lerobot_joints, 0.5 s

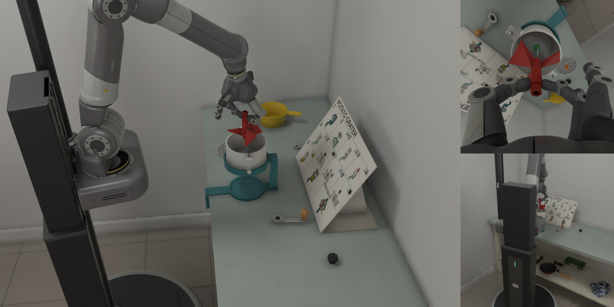R joints 15 7 26 122 -10 48 -129, 518 99 304, 17 12 -98, -57 82 0, 17, tips 0 -23 157, 30 96 176, 0 17 160, -30 95 177. Torso joints 783. Base. Camera 109 -1257 1212, 20 78 -60, 96 -27 -3
{"j1.pos": 15.2, "j2.pos": 7.4, "j3.pos": 25.7, "j4.pos": 121.7, "j5.pos": -9.6, "j6.pos": 47.7, "j7.pos": -129.0, "grip.pos": 11, "thumb_x.pos": 0.0, "thumb_y.pos": -23.0, "thumb_z.pos": 157.3, "index_x.pos": 30.3, "index_y.pos": 95.9, "index_z.pos": 176.2, "middle_x.pos": 0.0, "middle_y.pos": 17.1, "middle_z.pos": 159.6, "ring_x.pos": -30.3, "ring_y.pos": 94.5, "ring_z.pos": 176.6, "t1.pos": 782.9, "forward.pos": 0.0, "left.pos": 0.0, "turn_left.pos": 0.0}

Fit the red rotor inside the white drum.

{"j1.pos": 13.1, "j2.pos": 15.4, "j3.pos": 24.0, "j4.pos": 125.9, "j5.pos": -10.8, "j6.pos": 33.8, "j7.pos": -121.9, "grip.pos": 2, "thumb_x.pos": 0.0, "thumb_y.pos": -15.1, "thumb_z.pos": 154.1, "index_x.pos": 30.3, "index_y.pos": 95.8, "index_z.pos": 176.3, "middle_x.pos": 0.0, "middle_y.pos": 3.5, "middle_z.pos": 153.1, "ring_x.pos": -30.3, "ring_y.pos": 94.4, "ring_z.pos": 176.7, "t1.pos": 783.0, "forward.pos": -0.1, "left.pos": 0.0, "turn_left.pos": 0.0}
